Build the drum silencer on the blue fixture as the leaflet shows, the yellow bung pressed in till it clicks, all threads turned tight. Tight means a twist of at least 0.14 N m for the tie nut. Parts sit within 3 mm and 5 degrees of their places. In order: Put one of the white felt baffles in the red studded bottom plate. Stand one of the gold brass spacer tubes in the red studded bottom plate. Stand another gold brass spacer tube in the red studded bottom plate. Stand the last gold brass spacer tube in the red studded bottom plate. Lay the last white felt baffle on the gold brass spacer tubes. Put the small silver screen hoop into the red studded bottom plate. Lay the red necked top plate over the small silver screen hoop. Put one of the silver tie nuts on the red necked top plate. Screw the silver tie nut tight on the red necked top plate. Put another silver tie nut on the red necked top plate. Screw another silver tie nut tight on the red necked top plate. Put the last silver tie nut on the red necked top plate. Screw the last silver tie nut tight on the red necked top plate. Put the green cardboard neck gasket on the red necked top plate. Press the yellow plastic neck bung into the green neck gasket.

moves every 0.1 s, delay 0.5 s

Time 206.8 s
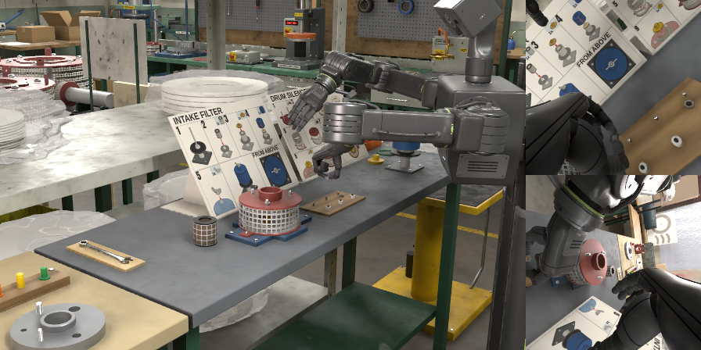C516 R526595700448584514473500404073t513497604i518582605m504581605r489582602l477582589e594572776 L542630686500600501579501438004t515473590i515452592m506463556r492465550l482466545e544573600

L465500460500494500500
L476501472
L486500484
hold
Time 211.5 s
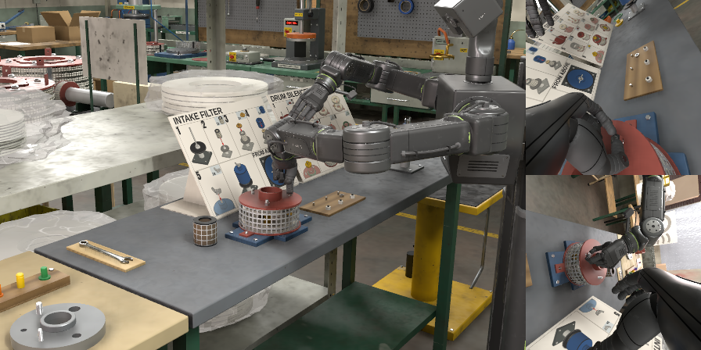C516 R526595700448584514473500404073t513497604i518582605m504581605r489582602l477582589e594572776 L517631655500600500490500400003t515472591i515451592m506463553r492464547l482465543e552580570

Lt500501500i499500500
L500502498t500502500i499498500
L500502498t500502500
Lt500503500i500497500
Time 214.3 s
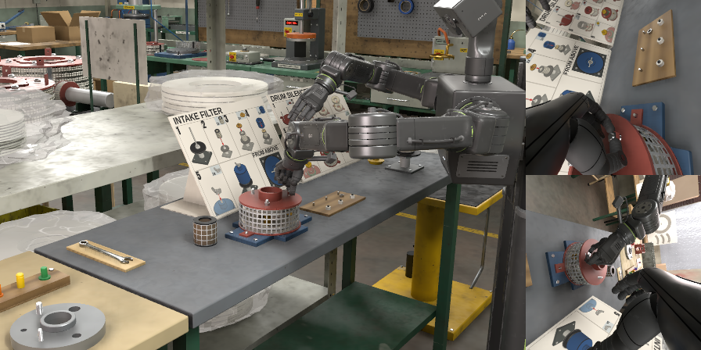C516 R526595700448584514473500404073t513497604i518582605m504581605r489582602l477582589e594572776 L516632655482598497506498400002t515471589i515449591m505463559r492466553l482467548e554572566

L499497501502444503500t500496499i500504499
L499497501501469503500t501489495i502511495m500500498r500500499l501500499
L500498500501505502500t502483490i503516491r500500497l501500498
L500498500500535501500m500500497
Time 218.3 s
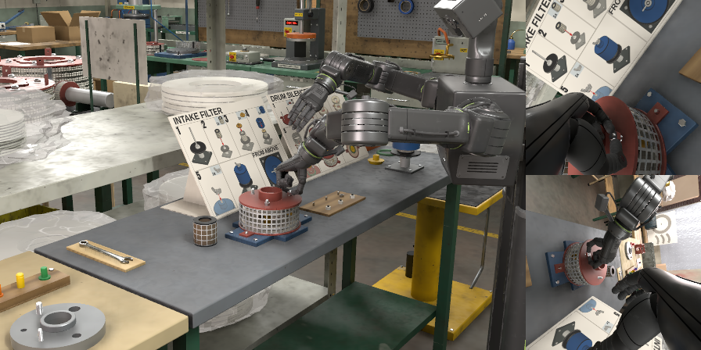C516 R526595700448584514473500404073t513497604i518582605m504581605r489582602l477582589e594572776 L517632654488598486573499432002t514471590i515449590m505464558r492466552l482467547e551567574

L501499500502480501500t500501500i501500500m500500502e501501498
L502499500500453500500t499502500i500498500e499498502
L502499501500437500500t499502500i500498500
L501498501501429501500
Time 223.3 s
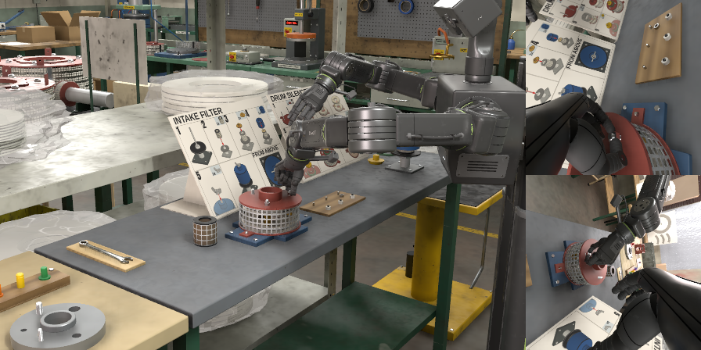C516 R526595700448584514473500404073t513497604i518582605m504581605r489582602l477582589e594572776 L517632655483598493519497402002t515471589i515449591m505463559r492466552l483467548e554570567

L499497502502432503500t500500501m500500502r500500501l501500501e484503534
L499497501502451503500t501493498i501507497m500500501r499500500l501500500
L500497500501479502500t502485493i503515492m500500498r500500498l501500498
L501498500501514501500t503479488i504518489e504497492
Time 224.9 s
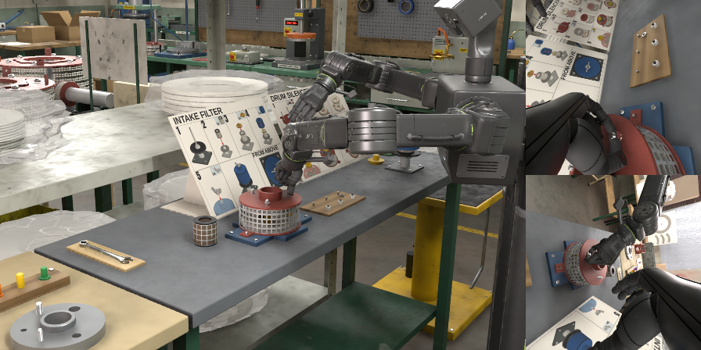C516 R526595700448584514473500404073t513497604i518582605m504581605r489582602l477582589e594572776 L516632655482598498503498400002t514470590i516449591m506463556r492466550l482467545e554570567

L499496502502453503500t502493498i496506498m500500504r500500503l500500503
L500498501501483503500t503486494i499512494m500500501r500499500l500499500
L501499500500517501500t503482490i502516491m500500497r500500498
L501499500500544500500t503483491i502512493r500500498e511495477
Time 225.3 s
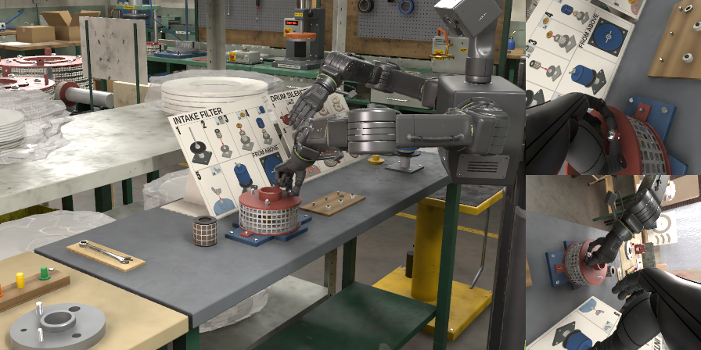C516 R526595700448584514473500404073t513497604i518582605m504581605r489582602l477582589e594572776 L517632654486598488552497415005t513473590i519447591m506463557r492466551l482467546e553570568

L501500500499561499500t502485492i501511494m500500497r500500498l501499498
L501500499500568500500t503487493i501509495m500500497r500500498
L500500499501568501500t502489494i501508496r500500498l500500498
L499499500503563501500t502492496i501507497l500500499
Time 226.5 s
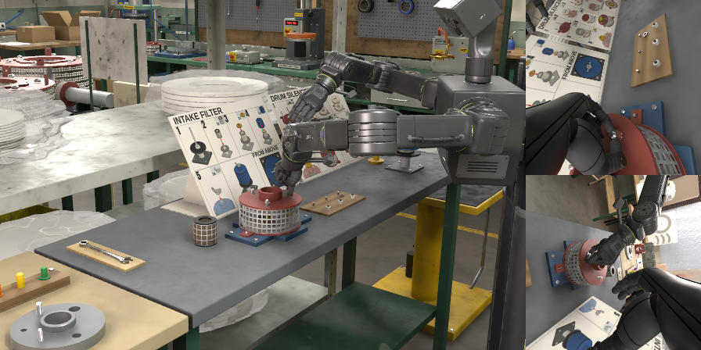C516 R526595700448584514473500404073t513497604i518582605m504581605r489582602l477582589e594572776 L516632654482598497510499401003t514471590i515448591m506464557r492466551l482466546e554571567

L500497501501490503500t503484492i503514493m500499500r499499500l501500500
L501498500500524501500t504480488i504516490m500500497r500500498
L501499500500548500500t504481489i503514492r500500498
L501499500500562500500t504483490i502513493m500500497r500500498l500500498e513492476
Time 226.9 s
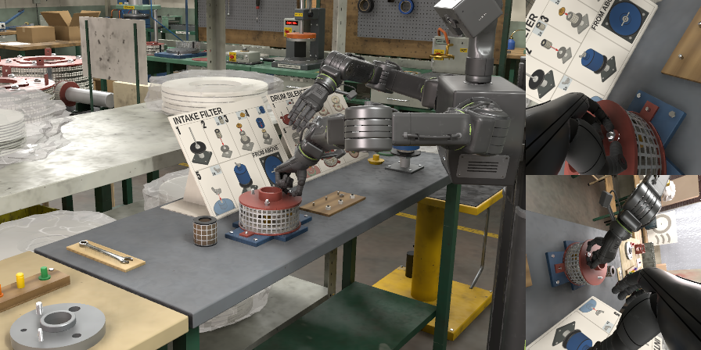C516 R526595700448584514473500404073t513497604i518582605m504581605r489582602l477582589e594572776 L517632654489598485570497429006t513473590i515446591m506464557r492466551l482466546e552570570

L501499500501566500500t503486492i502511494r500500498
L500499500501565501500t503488493i502509495m500500497r500500498l500500498
L499498501502559501500t503492496i502507497e501521494
L499498501503529502500t501497499i500503499m500500501r500499500l501500500
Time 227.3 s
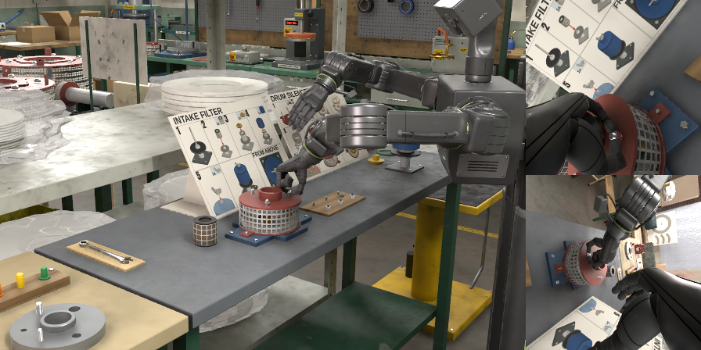C516 R526595700448584514473500404073t513497604i518582605m504581605r489582602l477582589e594572776 L517632654489598485578499437002t513471590i515449590m506463558r492466552l482466547e550569574

L501499500502493501500t500501500i499500500r500500501l500500501e501505497
L502499500501460500500t499501500i499499500e500501500
L502499500500440500500t500502500i500498500
L501498501501430501500t500502500
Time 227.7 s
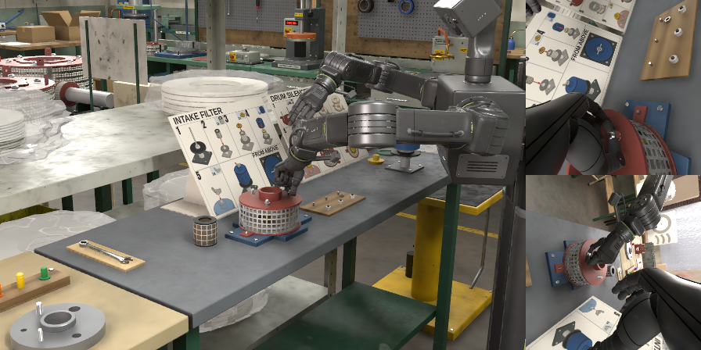C516 R525595700448584514473500404073t513497604i518582605m504581605r489582602l477582589e594572776 L516632654483598493521497402001t513470590i515449591m506463555r492466550l482466545e554567568

L500497501502426503500t501501500i500499501m500500502r500500502l500501502e485503530
L499497501502439504500t502496499i500503500m500500506r500500505l500501504
Lt502489495i501510496m500500503r500500502l500500502
L500498501501494502500t503483490i503516491m500500499r499499498l500499498
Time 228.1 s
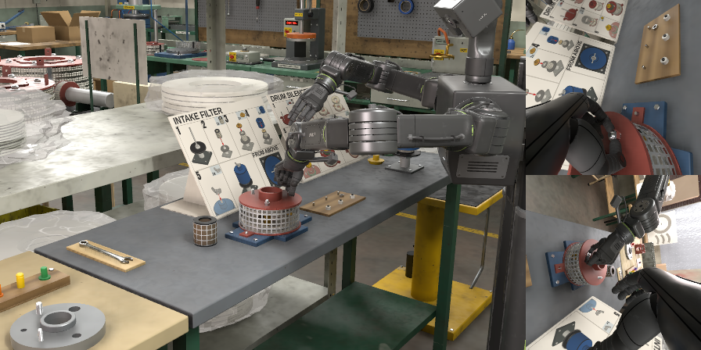C516 R526595700448584514473500404073t513497604i518582605m504581605r489582602l477582589e594572776 L516632654483598493524498403003t513471590i515447591m506463556r492466551l482466546e554570567

L500498500500526501500t503482489r500500498l501500498e507496485
L500498500500550500500t503483491i502512493m500500497r500500498l501499498
L501499500500564500500t503485492i501511494m500500497r500500498l501499498
L501499500501568500500t502488493i500509495l500500498
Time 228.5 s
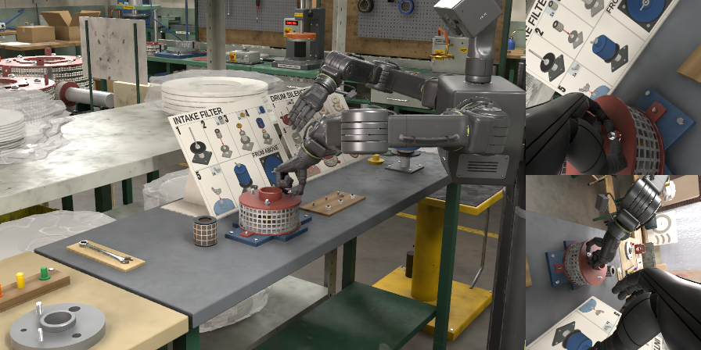C516 R526595700448584514473500404073t513497604i518582605m504581605r489582602l477582589e594572776 L517632654490598484581499441003t514471590i515447591m506464560r492466554l482467549e551572573

L500499500501568501500t503490494i501508496m500500498r500500498l500500498
L499498500503561501500t503492496i501507497m500500498r500500498l500500498
L499497501503543501500i501506497
Lt502493497m500499498r500499498l500499499
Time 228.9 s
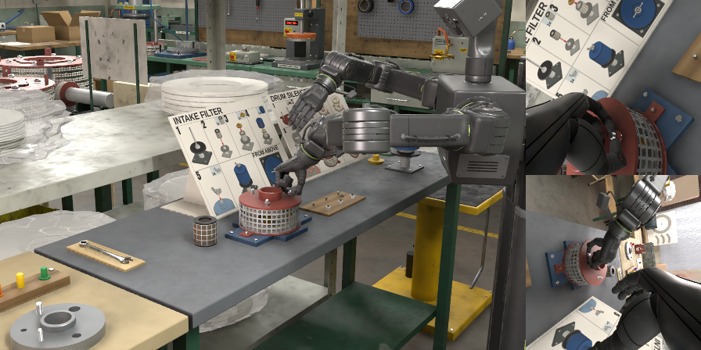C516 R526595700448584514473500404073t513497604i518582605m504581605r489582602l477582589e594572776 L516632654487598487566499424002t514470590i517449591m506463557r492466551l482466546e552571571

hold
L502498501501504500500t501494497i501505498
Lt500497498i500502499r499499499
Li500501499m500500501r499499501
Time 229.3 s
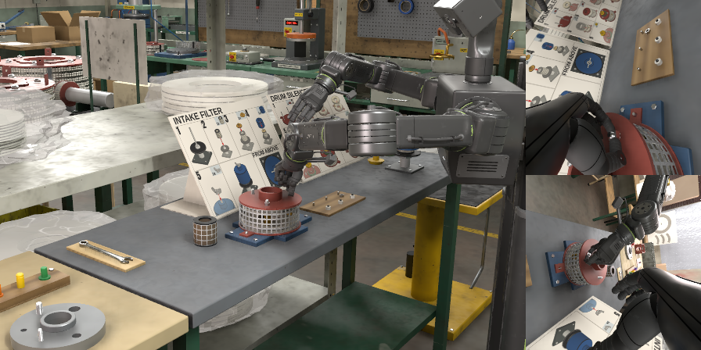C516 R526595700448584514473500404073t513497604i518582605m504581605r489582602l477582589e594572776 L516632654482598497503498400002t514470590i515448591m506463554r492466549l482466544e554571567

L501499500t500497499i500501500m500500502l500501501
Lt500497498m500501503r500500502l500501502
Lt500496498i500502499
Lt500498499i500501499m500500501l501500500
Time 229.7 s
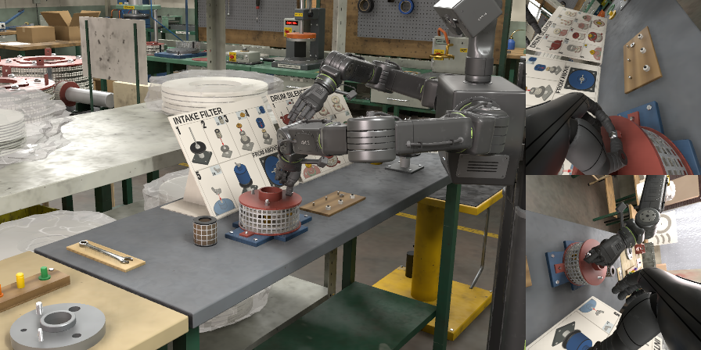C516 R526595700448584514473500404073t513497604i518582605m504581605r489582602l477582589e594572776 L516632655481598502488500401002t515470591i515448591m506462553r492465547l482465543e554574567

Lt500499500m500499499r500500499l500500499
Lt500501500i500499500
Lt500502500i500498500
Lt500502500i500497500m500500499
Li500498500
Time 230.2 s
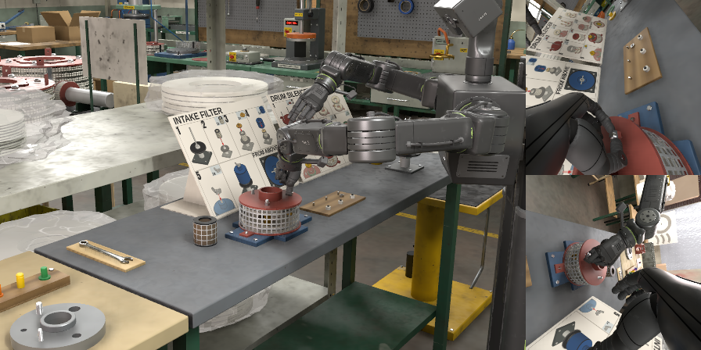C516 R526595700448584514473500404073t513497604i518582605m504581605r489582602l477582589e594572776 L516632655481598502488500401003t515471590i515448592m506463555r491464549l482466544e554574567

L501499500500494500500t500501500i499500500
L501499499500478500500t500502500i500501500
L502500499499460500500t500502500m500501504r500501502l501501502
L503500499499445500500t500502500m500501506r500503503l501502503e500486502
L503499501500435501500m500501506r500501505l501501504
L501498501501429502500m500500504
L500497502502427503500t500499500i500499500m500500503r500499504l500500503e485500531
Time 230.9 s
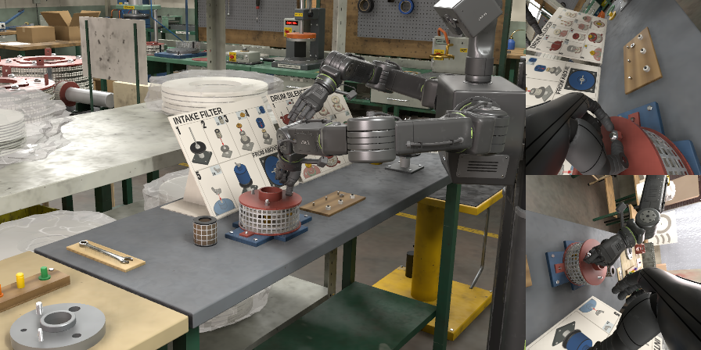C516 R526595700448584514473500404073t513497604i518582605m504581605r489582602l477582589e594572776 L516632655482598502489500401007t515473591i515445591m506462554r491465548l481466544e554574567

L499497501502442504500i500501500
L500497501502466503500t501491496i501509496m500500499r500500501l500499500
L500497500501501502500t502483491i503516491m500500497r500500498l501499498
L501499499500532501500t503477486i505520487e508497483
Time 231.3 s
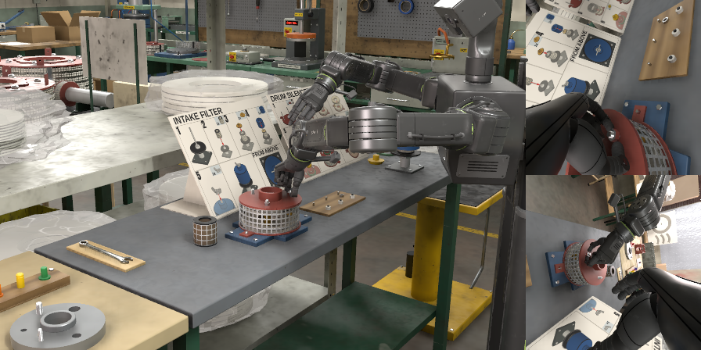C516 R526595700448584514473500404073t513497604i518582605m504581605r489582602l477582589e594572776 L517632654484598491535497407008t515475590i515446591m506464559r492467551l482468547e554570567

L501499499500553500500t503480488i504516490m500500497r500500498l501500498
L501499499500564500500i503517490m500500497r500500498l500500498
L500500499501566500500t503481488i504516490r500500498l500500498
L499499499502565501500t502484490i503515491m500500497r500500498l500500498
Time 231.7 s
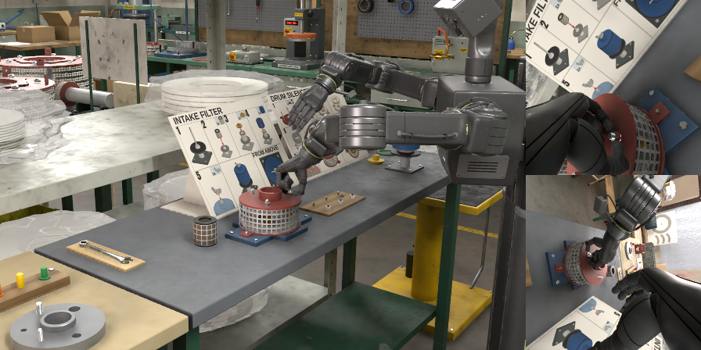C516 R526595700448584514473500404073t513497604i518582605m504581605r489582602l477582589e594572776 L517632654491598484584499446005t515473590i515448590m506464562r492466555l482467549e550570575

L499499500503552501500t502491495i502509496m500500499l500500499e501523494
L499499500503518502500t500498499i500503499m500500501r500500501l500500501
L501500499502482501500t500501500i499500500e501504498
L502500499500453500500t499502500i499498500e499500502
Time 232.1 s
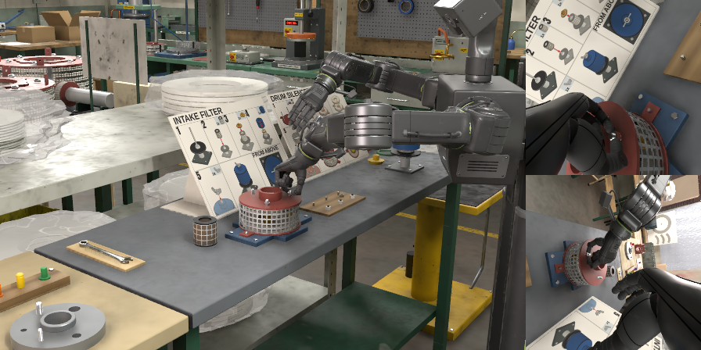C516 R526595700448584514473500404073t513497604i518582605m504581605r489582602l477582589e594572776 L517632654486598488556498417002t515471590i515449590m506463558r492466552l483467547e553568570

L502500500500437500500t500503500i500498500
L501498501501429501500
L499497501502428503500t500500501i500499500m499500505r500500504l500501504e484502533
L499497501502445504500t500494498i500504499r500500503l500501503
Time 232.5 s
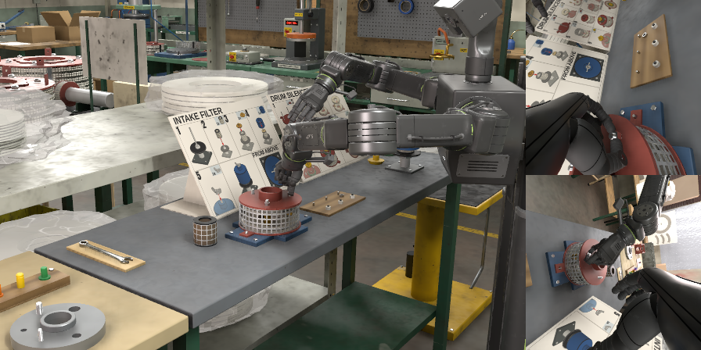C516 R526595700448584514473500404073t513497604i518582605m504581605r489582602l477582589e594572776 L516632655482598497505498400002t515471590i516449591m506463556r492466551l482467545e554571567

L499497501502469503500t501487494i502511495m500500501r500499500l500500501
L501498500501504502500t502482489i503516491m500500497r500500497l501500498
L501499500500534500500t503482489e509496482
L501499500499556500500t503482490i502513493m500500497r500500498l501499498
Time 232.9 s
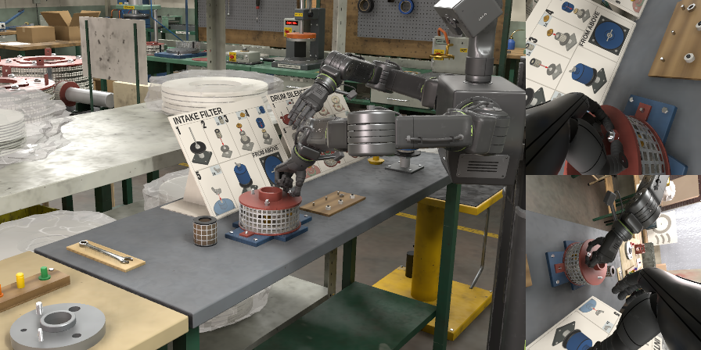C516 R526595700448584514473500404073t513497604i518582605m504581605r489582602l477582589e594572776 L517632654487598487554497416006t515473590i515446591m506463557r492466552l482467546e553572568

L501499500500566500500t503485491i501511494m500500497r500500498l501500498
L501499499501568500500t503486492i501510495r500500498l500500498
L500499500502567501500t503489494i500509496m500500498r500500498l500500498
L500498500t502495498i499506498m500500499r500500499l500499500
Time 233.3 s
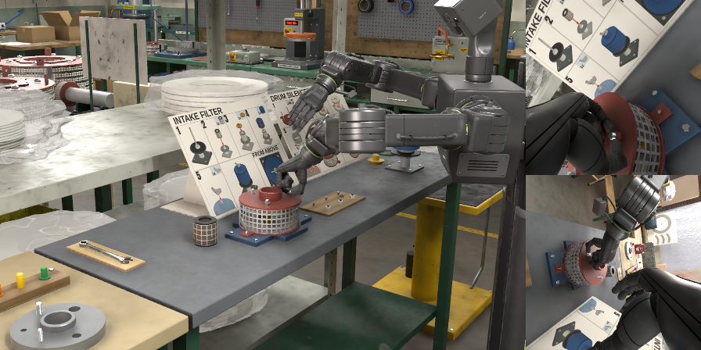C516 R526595700448584514473500404073t513497604i518582605m504581605r489582602l477582589e594571776 L517632654490598484584500446002t514471590i516450590m505464559r492466553l482467548e550572574

L499498500502510502500t500501500i500501499m500500501r500500501l500500501e500496501
L501499500502475501500i501500499e500491502
L502500500500449500500t499502500i500498500
L502499501501435500500t500502500i500498500
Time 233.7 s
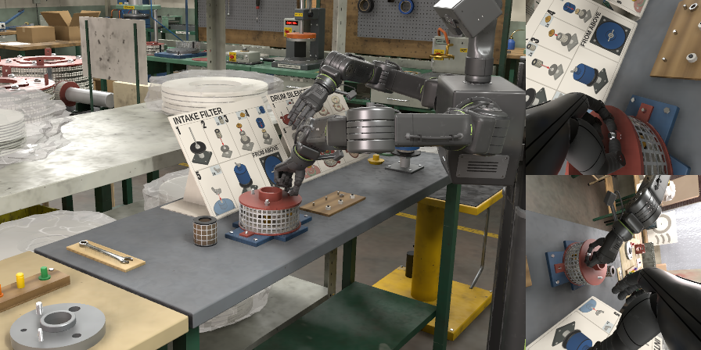C516 R525595700448584514473500404073t513497604i518582605m504581605r489582602l477582589e594572776 L516632654484598491538497407001t513470590i518449591m505464556r492466551l483467546e554570568

L501498501502428501500t500502500
L499497501502430503500t502499500i498500500m500500506r500500504l500500504e484504533
L499497501502449503500t502494498i499505499m500500505l500500503
L500497501501476503500t503486494i501512495m500499502r500500501l500500501
